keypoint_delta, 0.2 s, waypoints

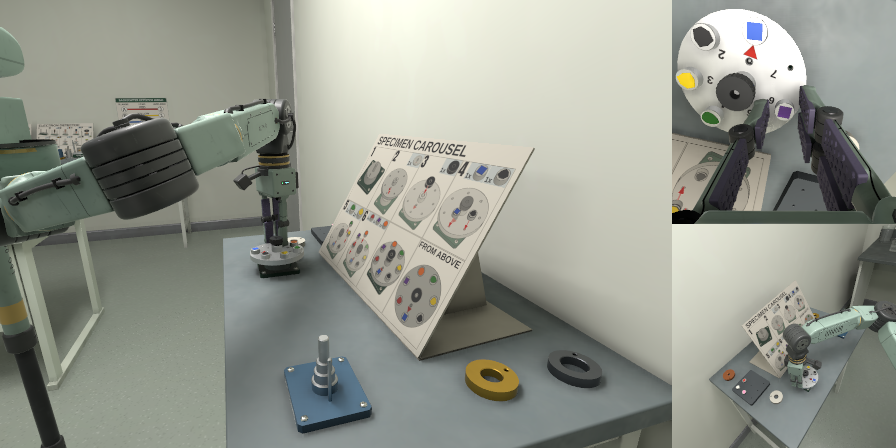R -127 249 773, 0 100 0, -59 0 81, 27. Base. Camera 308, 0 28 96, 100 1 0

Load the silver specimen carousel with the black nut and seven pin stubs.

R504482504501500500500500499 B500500500
